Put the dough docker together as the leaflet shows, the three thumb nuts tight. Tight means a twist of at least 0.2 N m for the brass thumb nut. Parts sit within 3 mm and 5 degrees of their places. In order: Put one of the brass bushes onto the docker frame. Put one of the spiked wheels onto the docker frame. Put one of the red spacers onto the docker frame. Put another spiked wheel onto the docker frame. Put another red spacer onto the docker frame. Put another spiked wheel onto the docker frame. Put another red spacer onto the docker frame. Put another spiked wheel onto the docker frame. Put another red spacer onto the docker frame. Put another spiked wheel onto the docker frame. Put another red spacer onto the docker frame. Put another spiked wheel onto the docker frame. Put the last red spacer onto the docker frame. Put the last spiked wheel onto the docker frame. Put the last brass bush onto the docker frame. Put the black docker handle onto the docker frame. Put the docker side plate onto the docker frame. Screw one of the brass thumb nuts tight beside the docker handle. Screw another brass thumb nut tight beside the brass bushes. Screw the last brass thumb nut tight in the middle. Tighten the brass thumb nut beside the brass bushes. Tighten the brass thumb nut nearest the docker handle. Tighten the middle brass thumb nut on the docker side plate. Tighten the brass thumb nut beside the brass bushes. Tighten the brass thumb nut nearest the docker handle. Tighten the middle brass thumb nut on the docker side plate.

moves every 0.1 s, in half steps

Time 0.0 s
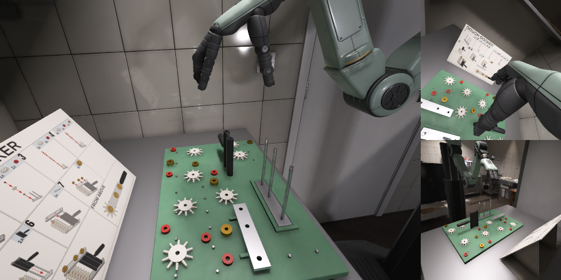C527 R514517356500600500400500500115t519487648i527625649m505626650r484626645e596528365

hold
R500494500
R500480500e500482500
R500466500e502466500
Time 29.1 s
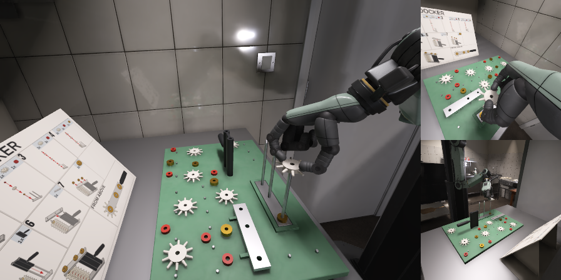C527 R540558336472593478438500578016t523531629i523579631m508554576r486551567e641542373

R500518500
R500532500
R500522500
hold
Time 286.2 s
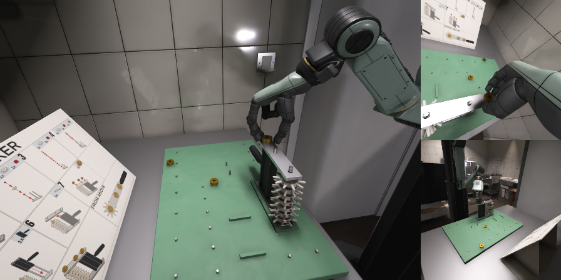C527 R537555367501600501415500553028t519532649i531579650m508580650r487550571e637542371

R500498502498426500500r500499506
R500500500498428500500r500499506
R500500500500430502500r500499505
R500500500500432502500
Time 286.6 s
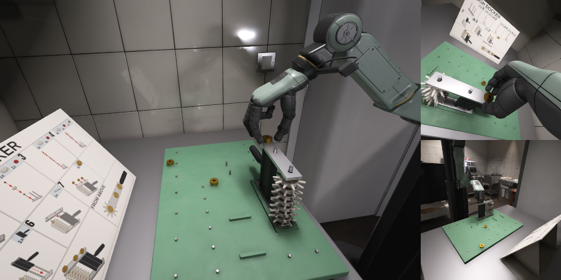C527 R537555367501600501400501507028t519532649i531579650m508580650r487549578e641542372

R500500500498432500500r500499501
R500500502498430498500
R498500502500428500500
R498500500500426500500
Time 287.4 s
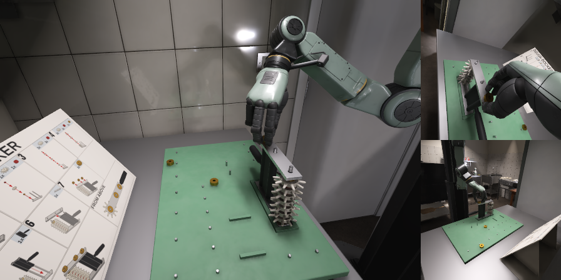C527 R537555368500600500446500416028t519532649i531579650m508580650r486548580e621541377

hold
hold
Rt500502500i500498500m500499500
Rt500505500i500495500m500496500
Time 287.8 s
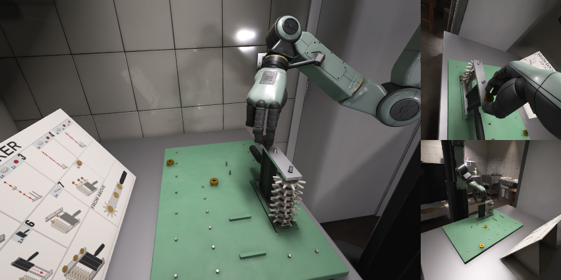C527 R537555368500600500449500414027t520533649i531579650m508580650r486548580e620540377

R498500500500502500500t500505500i500495500m500495500
Rt500505500i500494500m500495500
R500500500500504500500t499500500i500494500m500495500
R500500500500508500500t500502500i500499500m500499500
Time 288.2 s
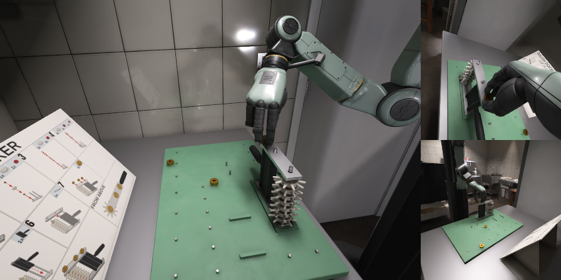C527 R537555368500600500447500415019t520536649i531573651m508575650r486548580e620540377

R500502500500520500500t500507498i499498499m500498499r500500499
R502502500500534500500t501513497i499496498m500497498r500500496
R502500500500550500500t502515496i499494498m500495498
R500500500500566500500t502513496r500500496
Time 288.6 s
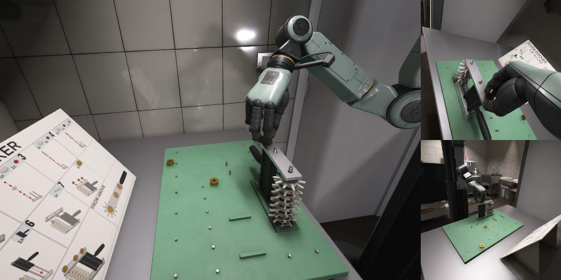C527 R537555368501600500428500431017t519538649i531573650m508575650r486548576e627542375

R500500500502572502500t502513496i498493498m500493498r500500497
R500500500502572502500r500500497
R500500500500572502500r500501497
R500500500500570500500
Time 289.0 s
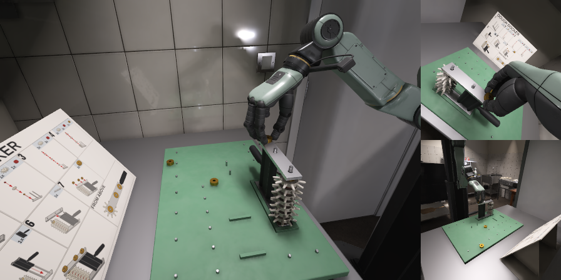C527 R537555367500600500404500472017t519538648i531573650m508575650r487548573e639542372

R500500500500568500500r500501497
R500500500502570500500
R500500500502572500500r500501497
R500500502500572500500
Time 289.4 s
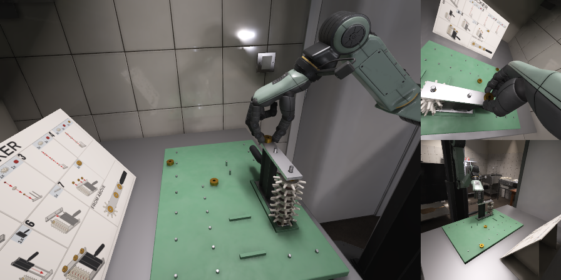C527 R537555367500600500403500525017t520538648i531573650m508575650r486550570e640542372

R500500502500572500500
R500500500502572500500r500502499
R500500500502562500500
R498500500500546498500
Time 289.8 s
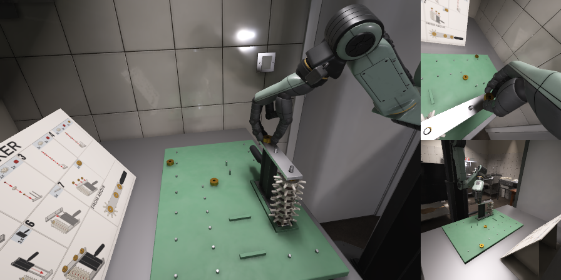C527 R537555367499600500434499575017t520538649i531573650m508574650r486552567e632542369

R500498502500524498500
R500500502500508498500
hold
hold
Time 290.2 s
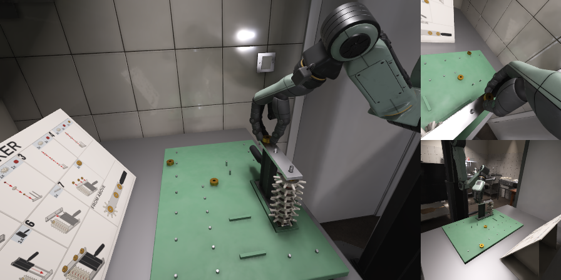C527 R537555367500600500443500582017t520538649i531573650m508574650r486552567e628542368

hold
Rt501511497i499494498m500495498
Rt500505499i500497499m500498499
R502498500500498500500t500499500i500501500m500501500
R502498500500496500500
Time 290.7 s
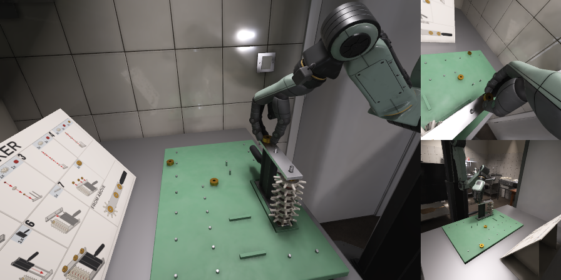C527 R537555367501600500442500582018t520537649i531573650m508575650r486552567e628542368

R500500500500496500500t500499500i499501500m500501500
R500500500500494500500i500501500m500501500
R500500500500482500500t500498500i500502500m500502500
R500500500500466500500t500496500i500504500m500505500
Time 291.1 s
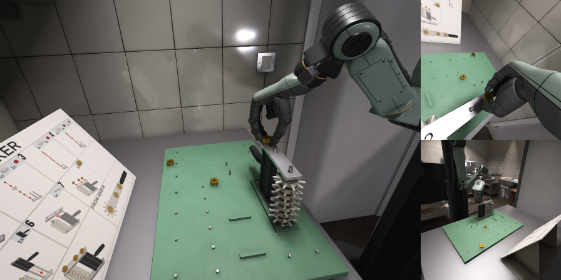C527 R537555367501600501433500575023t520535649i531576650m508577650r486552567e630542369

R502500502498448500500t500497500i499504500
R502500502498434500500t500499500i500503500m500502500r500499502
R502500500500428502500r500498506
R500500500500428502500r500499506
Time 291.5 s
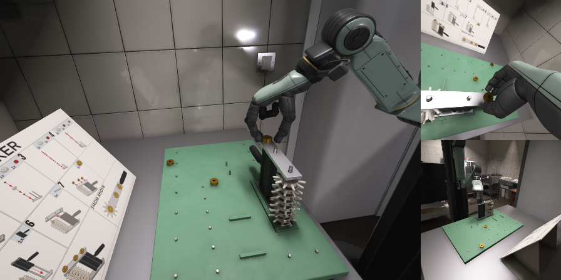C527 R537555368501600500408501540028t520533649i531580650m508580650r486551570e639542372

R500500500498428500500r500499507
R500500500498430500500r500499506
R498500500498430502500r500498505
R498500502500430502500
